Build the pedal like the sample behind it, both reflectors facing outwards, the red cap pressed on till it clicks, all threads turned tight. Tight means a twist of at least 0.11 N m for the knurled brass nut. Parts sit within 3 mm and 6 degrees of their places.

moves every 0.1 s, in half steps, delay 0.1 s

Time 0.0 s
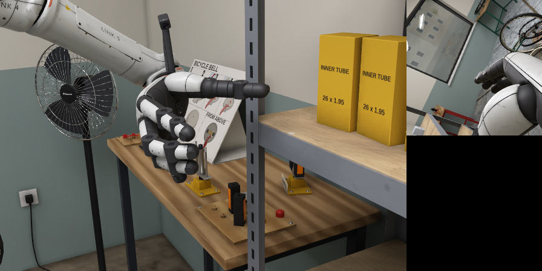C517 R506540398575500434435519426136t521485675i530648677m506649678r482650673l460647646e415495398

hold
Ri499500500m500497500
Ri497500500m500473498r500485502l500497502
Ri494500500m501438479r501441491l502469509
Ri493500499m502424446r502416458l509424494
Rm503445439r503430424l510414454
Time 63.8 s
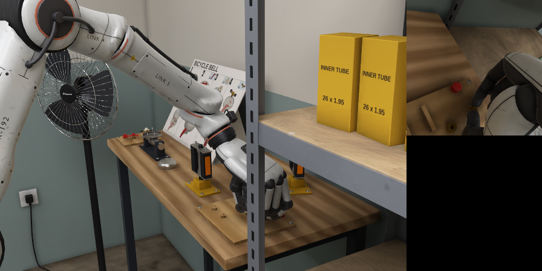C517 R528623479500600500585500447000t524550654i526581656m509562592r486558582l469559575e438507425

R468452548500472500500
R462452557500468500500
R461452561500466500500
R461454561501466502500
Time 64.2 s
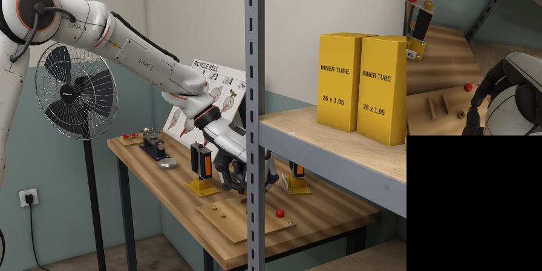C517 R521612491501600499595499467000t524550654i526580656m509563591r486560582l469559574e432504423

R459454562501464502500
R459454562502464500500
R461458561502466500500
R461458563502466500500
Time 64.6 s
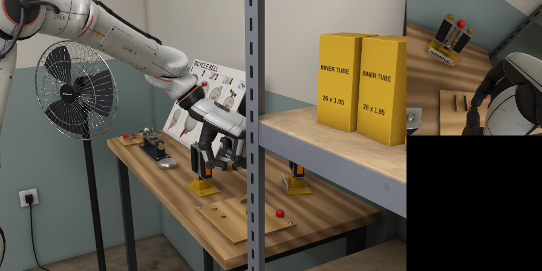C517 R512603505500600499600500494000t524550654i526580656m509563591r486560582l469559574e427502421

R459460562502466500500
R459464560502468500500
R462472555501470502500
R469480546501474502500
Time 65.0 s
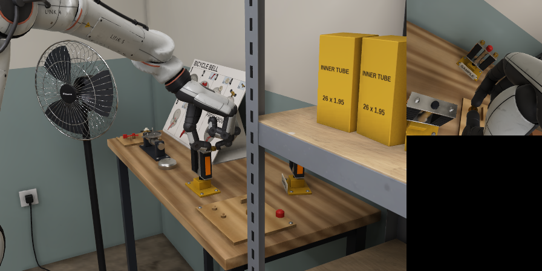C517 R503594520500600499598500522000t524550654i526580656m509563591r486560582l469559574e424502421

R481490530502482500500
R488496518502490500500
R495498505502496500500
hold
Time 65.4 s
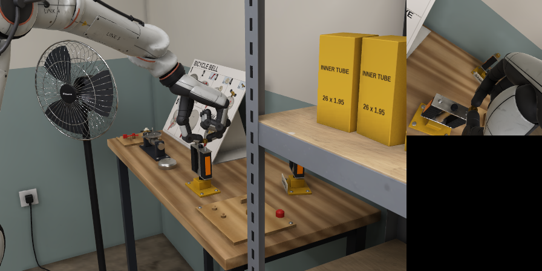C517 R499593526500600499595500531000t524550654i526580656m509563591r486560582l469559574e424502422

R501498496
R501500496502500500500
hold
hold
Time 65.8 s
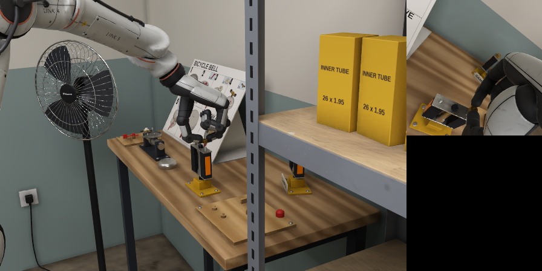C517 R500593525500600500595500531000t524550654i526580656m509563591r486560582l469559574e424502422

hold
R500502498
R501506496
R501510496
R501510496
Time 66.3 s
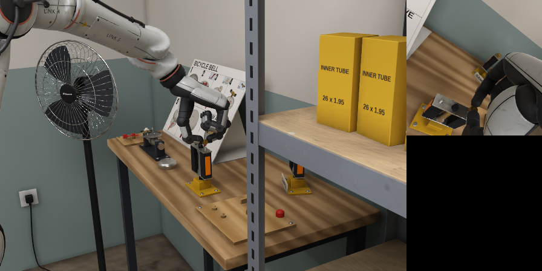C517 R500594525500600500595500531000t524550654i526580656m509563591r486560582l469559574e424502422

R500512498
R500508498
R499504498
hold
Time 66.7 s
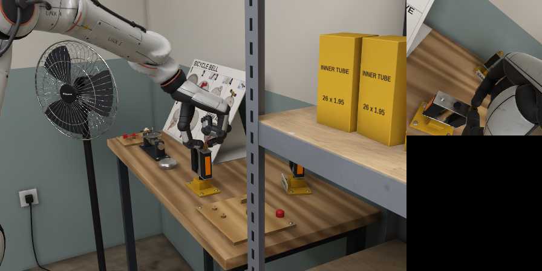C517 R500597525500600500595500531000t524550654i526580656m509563591r486560582l469559574e424502422

hold
R501498496
R499498494t501502500i500497499
Rt500501500i500499500
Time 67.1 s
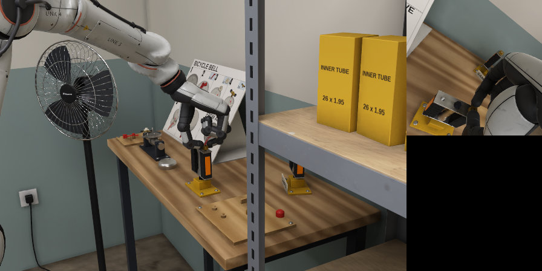C517 R500597525500600500595500531000t524550654i526580656m509563591r486560582l469559574e424502422

Rt500499500i500501500
Rt499498500i500502500
Rt500497500i500502500
Rt500497500i500503500
Rt500496500i500504500
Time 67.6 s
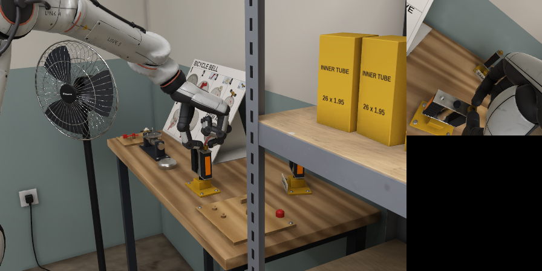C517 R500597525500600500595500531002t524549654i526582656m509563591r486560582l469559574e424502422

R500498498t500498500
Ri499503500m500499506r500498504l501498503
Ri499502500m500500508r500496505l500498505
Rm500500509r500498508l500499505
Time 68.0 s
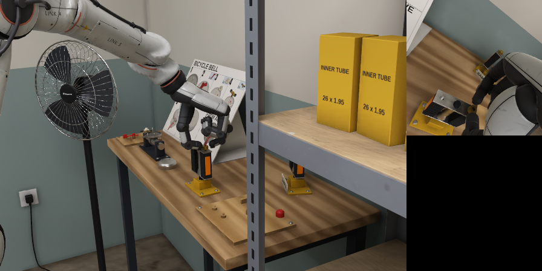C517 R500597525500600500595500531007t524546654i526586656m509563592r486559583l469558575e424502422

Rm500500503r500500506l500500504
Rm500500503r500501505
Rm500500503r500500503l500500502
Rr500500503l500500502
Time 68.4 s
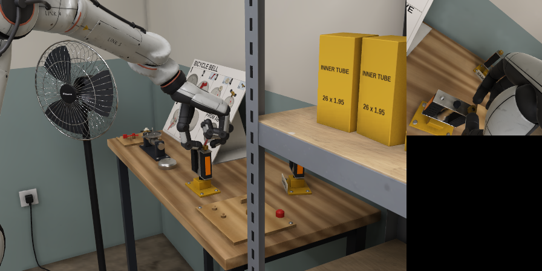C517 R500597525500600500595500531008t524546654i525588657m509562600r486557591l469557581e424502422

Rm500500503
Rm500500503l501499502
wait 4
R500498498
hold
hold
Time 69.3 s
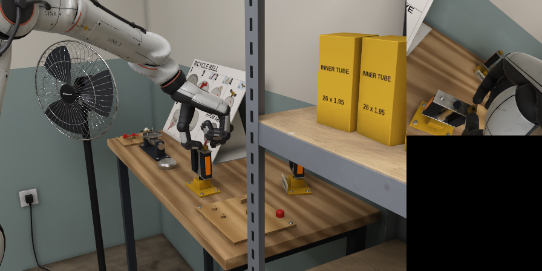C517 R500597525500600500595500531008t524546654i525588657m509562605r486557594l470556584e424502422

hold
Rt500505500i500495500
hold
Ri501495500
Rt500498500i501495500
Ri501495500
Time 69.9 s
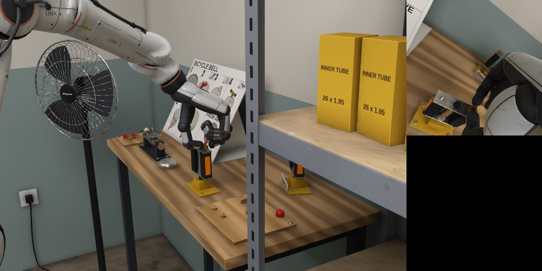C517 R500597525500600500595500531002t524549654i525583657m509562605r486557594l470556584e424502422

Ri500495500
Rt500501500i500499499
Rt500504499i500498498m500500496r500500496l501500497
Rm500499495
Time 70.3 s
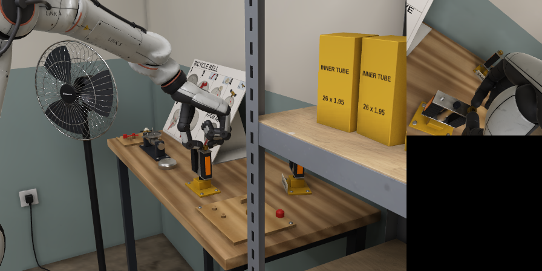C517 R500597525500600500595500531002t524548654i526580657m509562605r486557594l470556584e424502422

Rt500504499i500497499m500500495r500500496l501501496
Rm500500495r500500496l500501496
Rm500500496r500500496
Rm500500496r500501496l500501497
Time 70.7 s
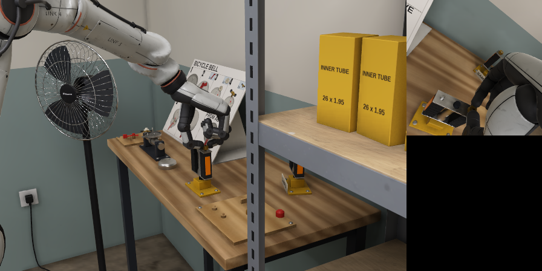C517 R500597525500600500595500531000t524550654i526580657m509562598r486557588l470557579e424502422

Rm500501497
Rt501502499r499502498
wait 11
Rt500500499i500500499m500500502r500500502l500500501
Rt500496500i500504500m500500503r500499503l500500503
Rt498496500i501505500m500500504r500499504
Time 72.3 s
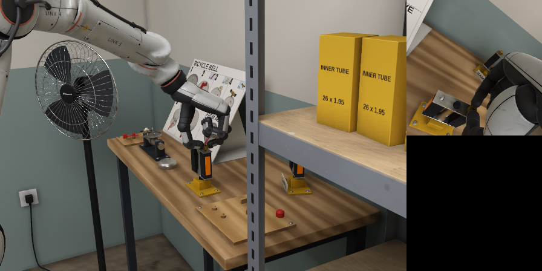C517 R500597525500600500595500531001t524550654i526580657m509563595r486559585l469558577e424502422

Rt494497500i505502500m500500504r500500504l501499503
Rt490502500i510498500m500500504r500500503l501499503
Rt488505500i511495500r500500503
Rt492506500i507494500m500500502l500500502
